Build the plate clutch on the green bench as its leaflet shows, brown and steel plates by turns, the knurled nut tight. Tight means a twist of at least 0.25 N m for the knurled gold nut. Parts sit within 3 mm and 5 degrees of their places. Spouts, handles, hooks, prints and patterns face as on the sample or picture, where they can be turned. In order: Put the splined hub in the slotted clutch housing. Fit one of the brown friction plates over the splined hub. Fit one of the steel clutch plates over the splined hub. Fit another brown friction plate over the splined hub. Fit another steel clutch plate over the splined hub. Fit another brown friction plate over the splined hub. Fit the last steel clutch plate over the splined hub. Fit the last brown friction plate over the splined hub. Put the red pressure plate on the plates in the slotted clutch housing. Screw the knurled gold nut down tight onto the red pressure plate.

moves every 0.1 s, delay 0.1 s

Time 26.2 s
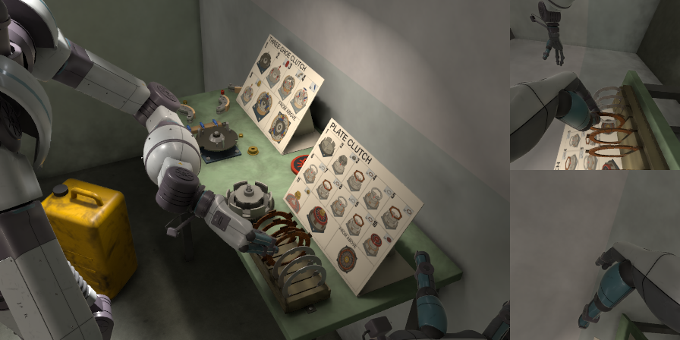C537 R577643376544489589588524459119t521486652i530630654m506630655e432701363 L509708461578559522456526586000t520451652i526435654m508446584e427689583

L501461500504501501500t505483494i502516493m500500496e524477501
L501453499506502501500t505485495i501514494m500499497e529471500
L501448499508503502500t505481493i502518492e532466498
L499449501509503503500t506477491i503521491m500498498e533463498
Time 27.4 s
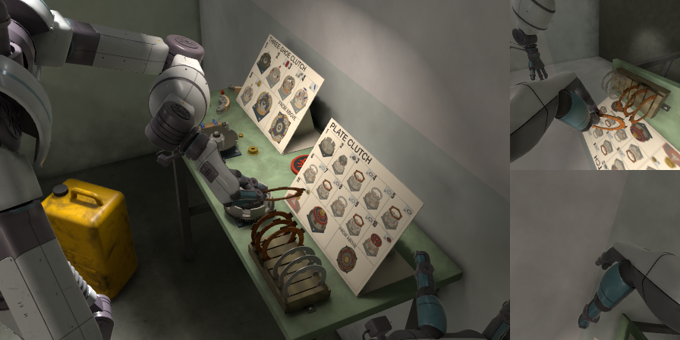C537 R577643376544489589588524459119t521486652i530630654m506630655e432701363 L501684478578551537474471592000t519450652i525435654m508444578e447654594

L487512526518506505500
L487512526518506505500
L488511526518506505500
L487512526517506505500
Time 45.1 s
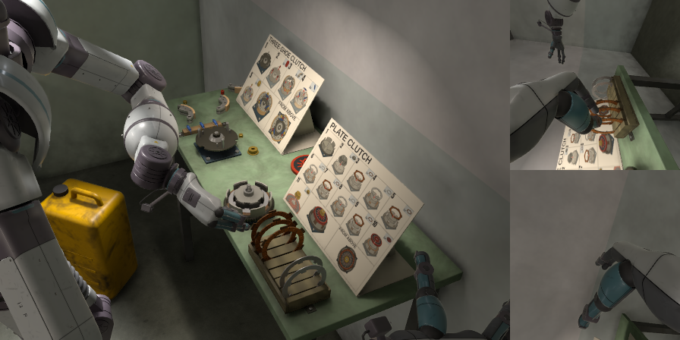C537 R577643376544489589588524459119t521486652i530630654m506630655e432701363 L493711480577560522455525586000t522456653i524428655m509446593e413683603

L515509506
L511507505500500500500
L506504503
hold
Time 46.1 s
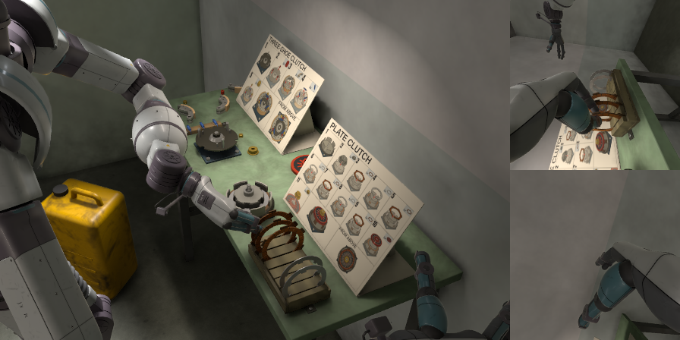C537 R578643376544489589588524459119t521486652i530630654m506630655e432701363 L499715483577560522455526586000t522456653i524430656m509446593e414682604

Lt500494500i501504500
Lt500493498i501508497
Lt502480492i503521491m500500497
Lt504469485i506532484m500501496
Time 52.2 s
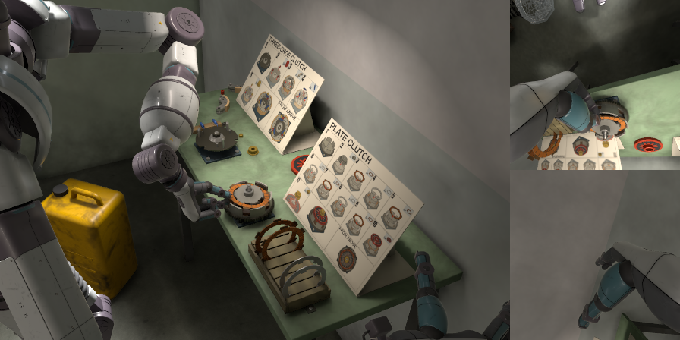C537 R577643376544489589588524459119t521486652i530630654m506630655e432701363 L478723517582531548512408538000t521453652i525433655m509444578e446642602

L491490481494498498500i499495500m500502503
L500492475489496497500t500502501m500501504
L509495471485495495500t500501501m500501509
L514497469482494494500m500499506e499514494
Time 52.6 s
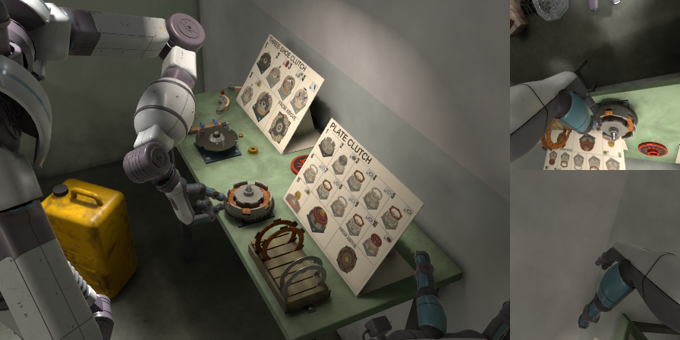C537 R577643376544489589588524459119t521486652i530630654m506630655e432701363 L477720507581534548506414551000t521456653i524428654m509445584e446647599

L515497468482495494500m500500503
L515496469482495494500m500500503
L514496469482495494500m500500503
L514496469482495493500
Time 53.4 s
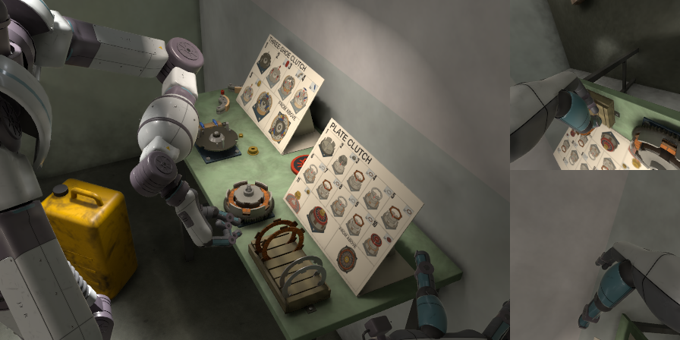C537 R578643376544489589588524459119t521486652i530630654m506630655e432701363 L489718480579545541482452586000t521456653i524428654m509446592e445662591

L514497469482495493500m500500501
L514497469482495493500
L514497469482495493500e494524484
L514497468482495493500e495523482
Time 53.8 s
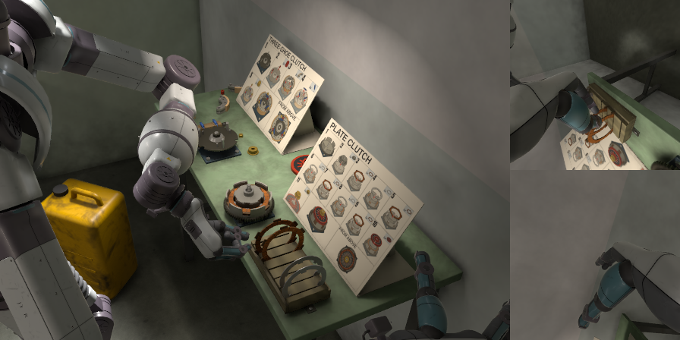C537 R577643376544489589588524459119t521486652i530630654m506630655e432701363 L494716467580548536471477593000t521456653i524428654m509446593e442673584

L514497469482495493500
L514497469482495493500
L514497469483495493500
L513498469483495493500e491524475
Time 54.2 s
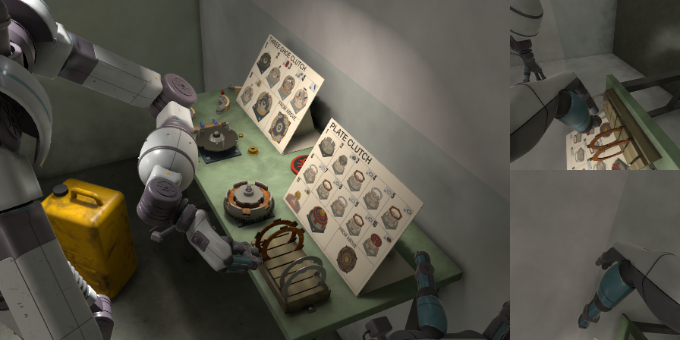C537 R578643376544489589588524459119t521486652i530630654m506630655e432701363 L500715454581550531463504593000t521456653i524428654m509446593e438684575

L514499471483495494500e492522476
L518502480486496495500e493516483
L522507491491498496500
L523508500496499497500
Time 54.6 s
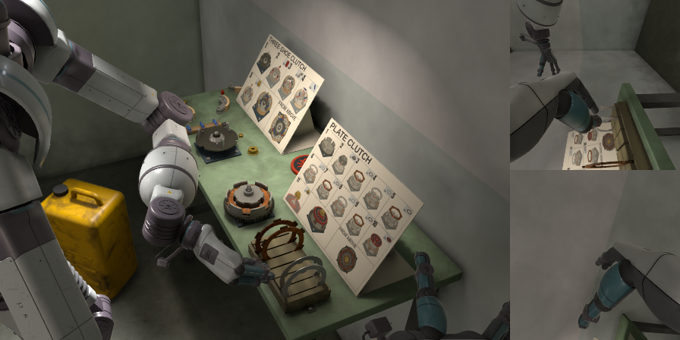C537 R577643376544489589588524459119t521486652i530630654m506630655e432701363 L508716445582550526457524587000t521456653i524428654m509446593e436691568

L519509506
L515508507
L512506507
L507503503
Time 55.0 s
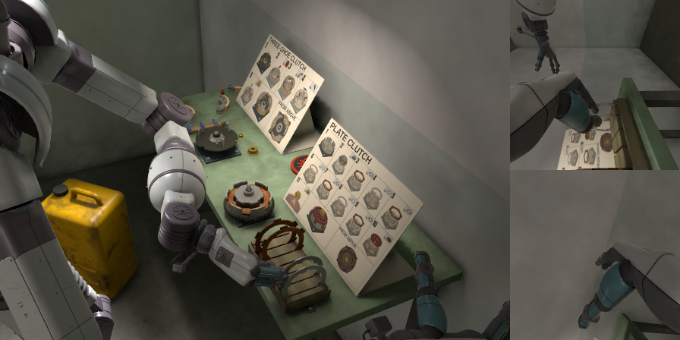C537 R578643376544489589588524459119t521486652i530630654m506630655e432701363 L515719447583549526457525587000t521456653i524428654m509446593e436691568

hold
Li500499501
Li500498501
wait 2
Lt500497500i500503500
Lt500495500i500505500
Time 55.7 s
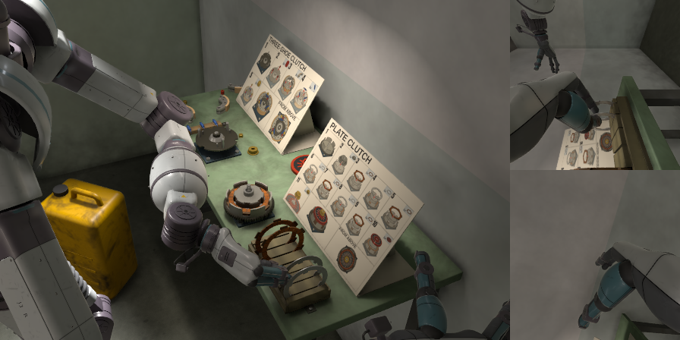C537 R577643376544489589588524459119t521486652i530630654m506630655e432701363 L515719448583549526458526587000t521455653i524429655m509446593e436691569

Li500505500
Lt500499500i500504500
Lt501492497i501508497m500500498
Lt502482493i503518492m500501496
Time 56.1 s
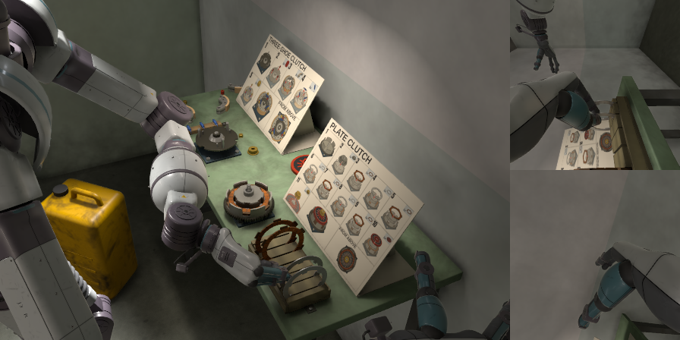C537 R577643376544489589588524459119t521486652i530630654m506630655e432701363 L515719447583549526458525587000t521452653i525434655m509446593e436691569

Lt502481493i503517492
L500500500t502480493i503518492m500500496
L500494500t503480493i504519492m500500496e504496502
L500485500i504520492m500500496e507492503
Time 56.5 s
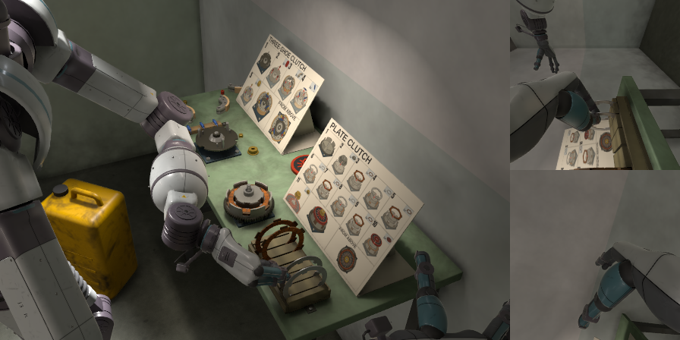C537 R578643376544489589588524459119t521486652i530630654m506630655e432701363 L515719448583549526458525587000t521450653i527435654m509446587e436690569

L500476500t502479492i502521491m500500496e508490503
L499471499t502476490i495523489m500500496e509489502
L499465499500500500500t503472488i494525487m500500496e512487502
L500456500t507470486i500529484m500500497e515483502
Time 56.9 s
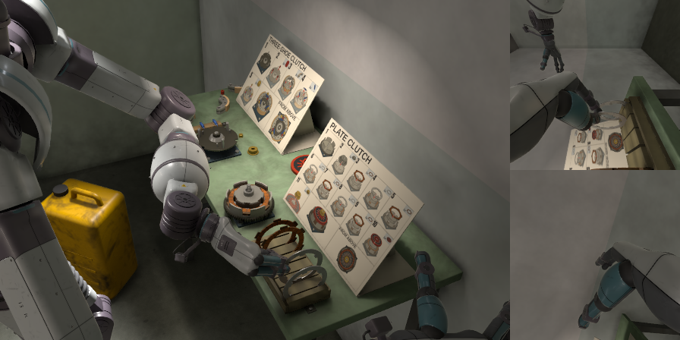C537 R578643376544489589588524459119t521486652i530630654m506630655e432701363 L515707447583549526458526587000t516448652i528438654m509446582e440685570

L501449501t512469485i503529483m500499497e517480501
L501446501t514469485i505529484e519477500
L499450504502500501500m500498499e519475502
L496457510506502502500e518471507
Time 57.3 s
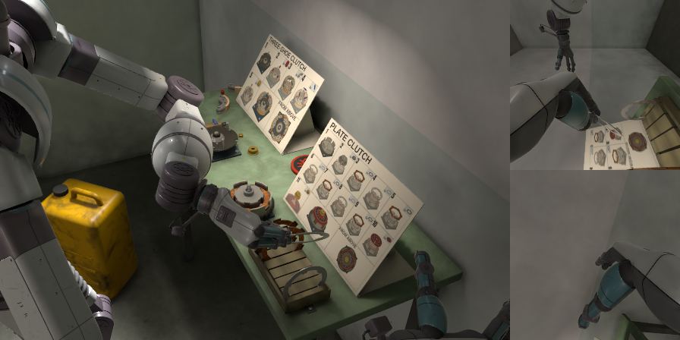C537 R578643376544489589588524459119t521486652i530630654m506630655e432701363 L515685448583550526458525587000t514447651i526438653m509445579e448676571

L492472518511503503500t516469486i505528485m500499499e513470515
L489493525515504504500e507472521
L487507529517504505500t517469485e503475523
L487512531518505506500e502476524
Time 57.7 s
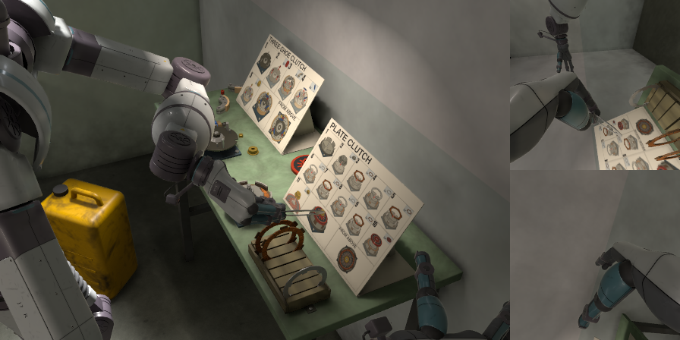C537 R578643376544489589588524459119t521486652i530630654m506630655e432701363 L511680458582548531463505593000t515447651i526438654m509444578e451664579

L487512531518505506500e501475522
L486512530518505506500t518469485i505528485
L486511530519504506500
L486512530519504506500
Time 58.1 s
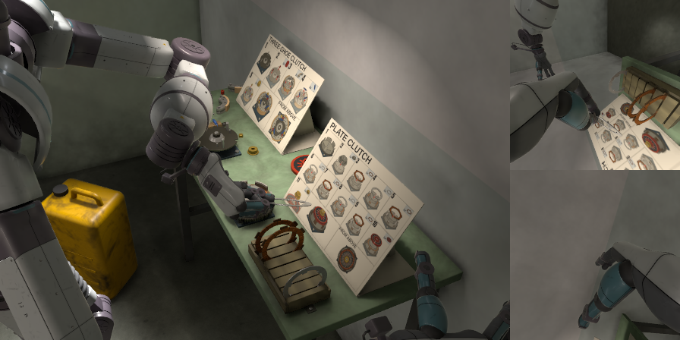C537 R578643376544489589588524459119t521486652i530630654m506630655e432701363 L505685471581545537470478593000t515447651i526438654m509444578e451654588

L487512531518505506500
L486512531518505507500t520469485e499476516
L486512531518504506500e500476513
L487512530518504506500
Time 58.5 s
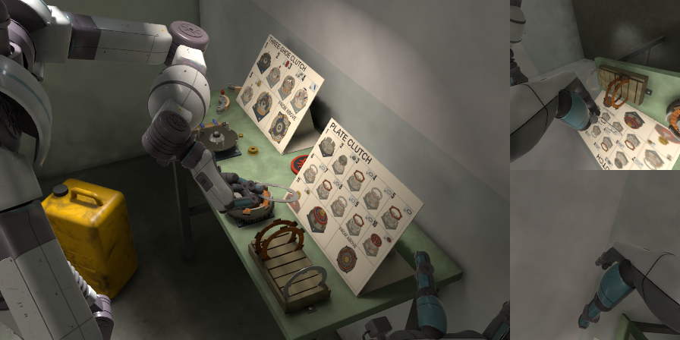C537 R578643376544489589588524459119t521486652i530630654m506630655e432701363 L499689484581541542480452585000t515447651i526438654m509444578e450645595

L486513530518504506500
L486512530518505506500t521468484i505527485
L486512531519505506500
L487512531519504506500
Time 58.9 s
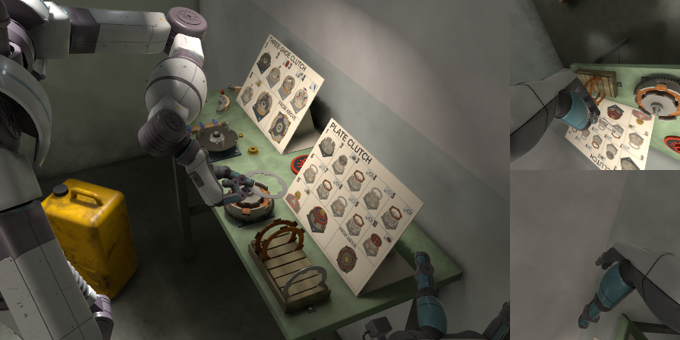C537 R578643376544489589588524459119t521486652i530630654m506630655e432701363 L493694497582535546490430571000t515447651i526437654m509444578e449638599

L487512531518504506500e500485506
L486513531518504506500t522468484e500485506
L486513531518504506500
L486512530518504506500
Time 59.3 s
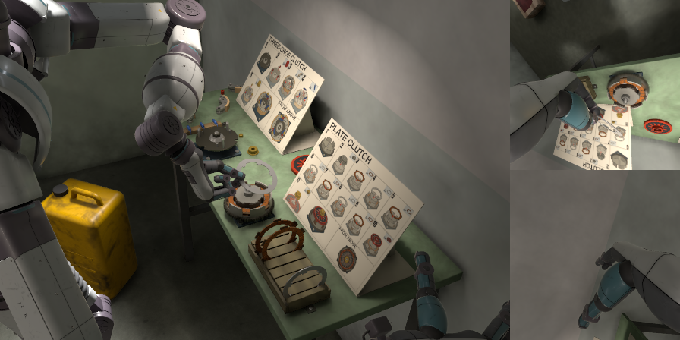C537 R578643376544489589588524459119t521486652i530630654m506630655e432701363 L488699510583529548501414551000t515447651i526437654m509444578e448632603

L488518527516504505500
L490528520512503504500t523468484i505528486
L494533512508501502500
L498528504
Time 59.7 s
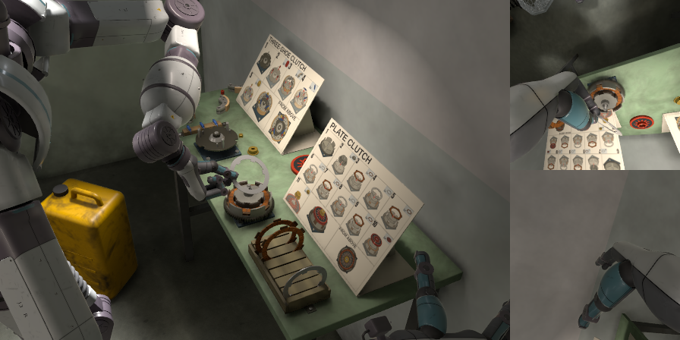C537 R577643376544489589588524459119t521486652i530630654m506630655e432701363 L484709519584524549507406534000t516447651i526437654m509444578e447634603

L500518500e501508496
L499508499e501501498
hold
hold
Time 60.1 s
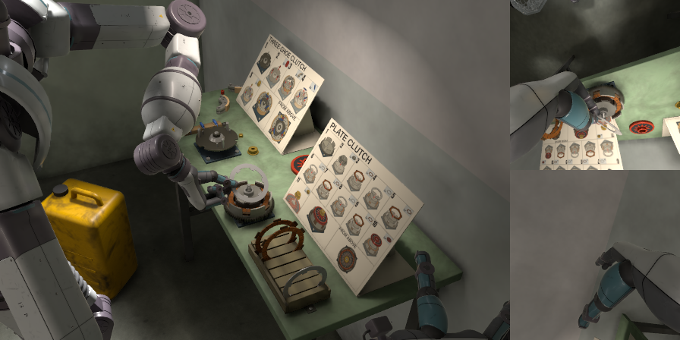C537 R578643376544489589588524459119t521486652i530630654m506630655e432701363 L484713519584524549507406533000t516447651i526437654m509444578e448636602

hold
hold
L501500500497500499500t522471486i505525487
L500500500493499497500t520476489i504521490
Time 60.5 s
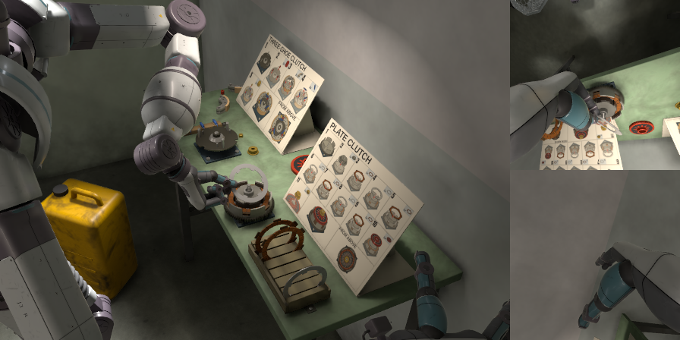C537 R578643376544489589588524459119t521486652i530630654m506630655e432701363 L484713519584524549507406535000t515447651i526437654m509444578e447636602

L499500501492499497500t518480492i503517492
L499500501493499497500t517482494i503515494
Lt516484494i502513494
Lt514485495
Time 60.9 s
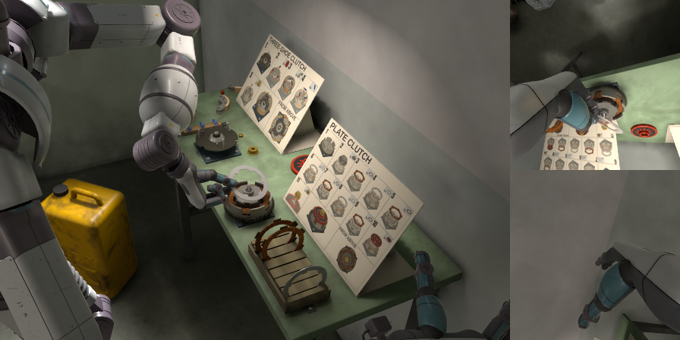C537 R577643376544489589588524459119t521486652i530630654m506630655e432701363 L483714519584526548503410543000t517448652i527436654m509444578e443637606

Lt514487496i501512495
Lt514487496i502511496
Lt513487496
Li501511496
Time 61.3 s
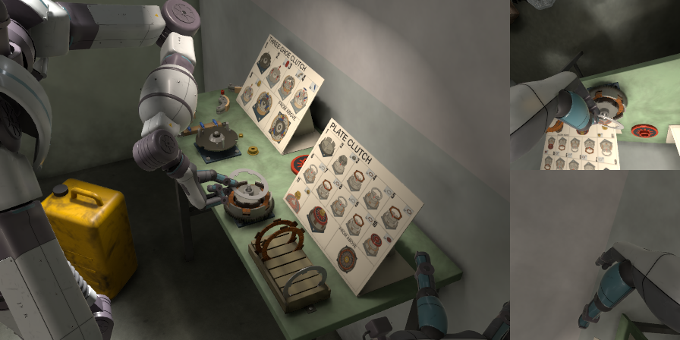C537 R578643376544489589588524459119t521486652i530630654m506630655e432701363 L484714519584526548503410543000t517449652i526436654m509444578e443637606

hold
hold
L500502500497500498500t512488496i501510496
L500505501494499496500
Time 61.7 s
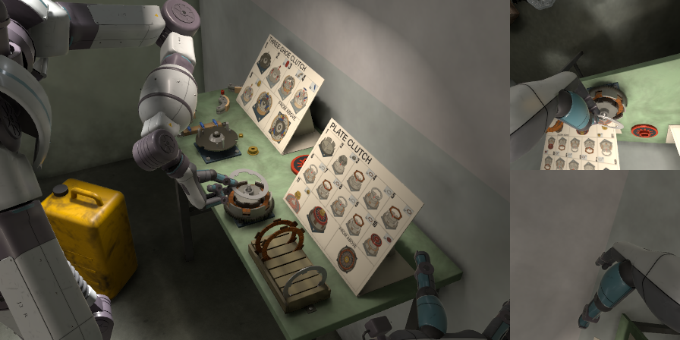C537 R578643376544489589588524459119t521486652i530630654m506630655e432701363 L484714519584526548502411545000t517449652i526436654m509444578e442638607

L500508502492499495500
L500508502491499494500
L500508502491500494500
L500508502491500495500
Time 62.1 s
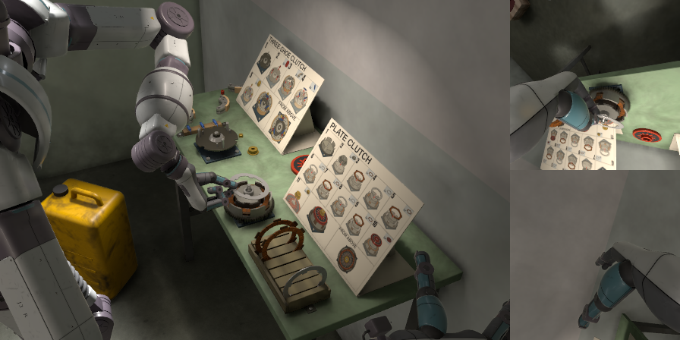C537 R577643376544489589588524459119t521486652i530630654m506630655e432701363 L484717520585525546495417555000t517450652i525436654m509444578e436642612

L501508501494500496500
L500509500497500498500
L500510500
L500509500
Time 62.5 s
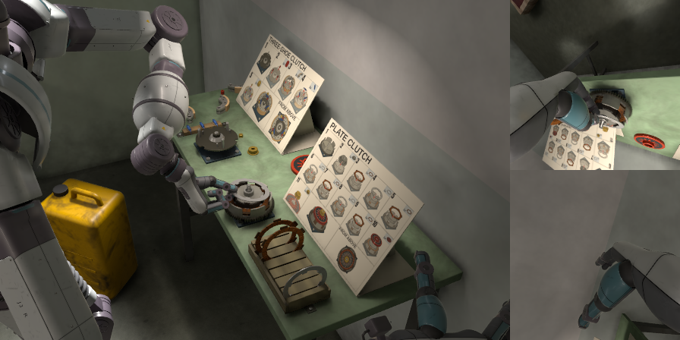C537 R577643376544489589588524459119t521486652i530630654m506630655e432701363 L484721520586525545491421560000t517450652i525436654m509444578e432645614

L500509500e501503499
L499510500e501503498
L500508500i501506498e501503499
L501506500500500500500
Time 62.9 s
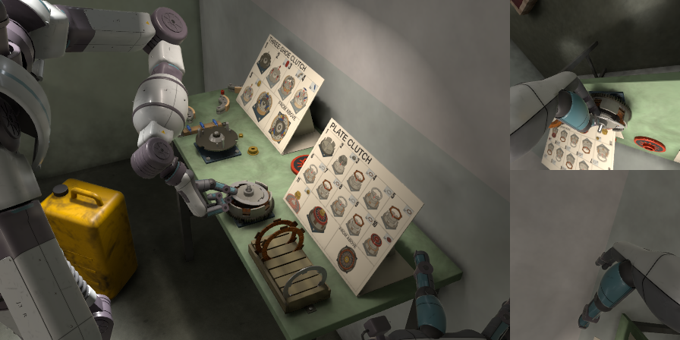C537 R577643376544489589588524459119t521486652i530630654m506630655e432701363 L483723520586525545492421560000t516452652i526439653m509444578e432646613

hold
hold
L502501498t509489497i500504498
L500501498t503496499i500501499
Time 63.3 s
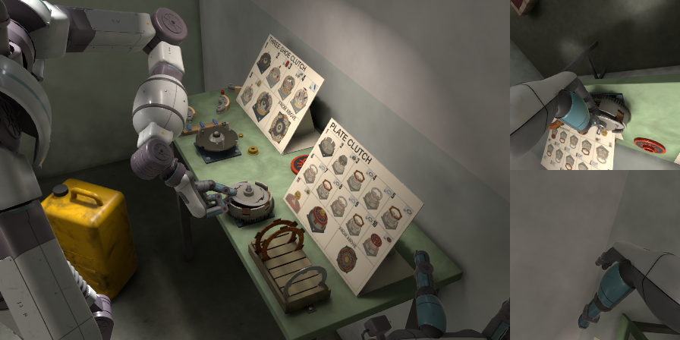C537 R577643376544489589588524459119t521486652i530630654m506630655e432701363 L483724520586525544492421560000t516452652i526439653m509444578e432646613

L496501496t500501500i500499500
L492501494
L488499492t501500500i500498500
L487495492t501500500
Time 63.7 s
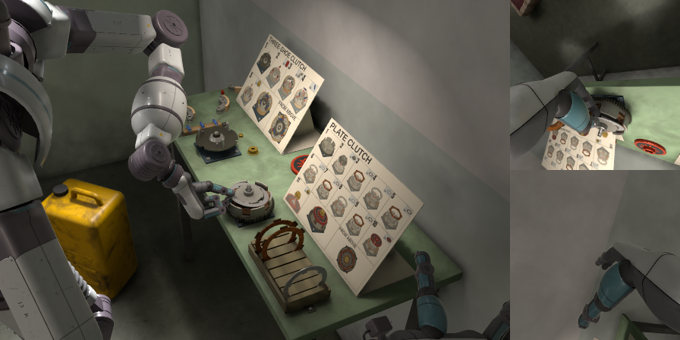C537 R578643376544489589588524459119t521486652i530630654m506630655e432701363 L481724519586525544492421560000t516454653i526437654m509444578e432648613

L487491488496499500500t501502500i500497500
L489489484492497499500t502502500i499494501m500501504
L497490480488496499500t503501500i498493501m500502508e501508495
L505492478484495498500t504501500i499494501m500502509e500508496
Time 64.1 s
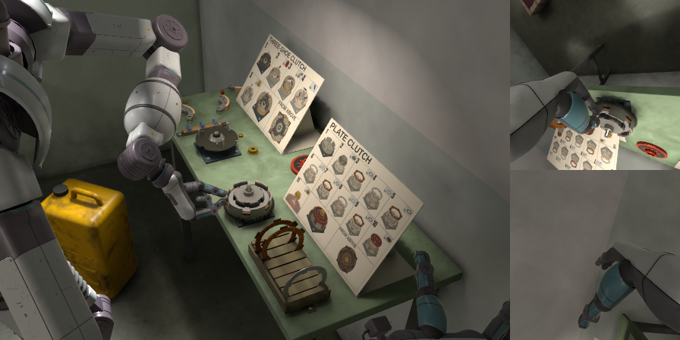C537 R577643376544489589588524459119t521486652i530630654m506630655e432701363 L476720512585529545489427568000t518456653i525432654m509445582e432652611

L511492477482494498500i499496501m500500507
L510493477482494498500m500499506
L510492477482495498500m500500503
L510492477481495497500m500500503
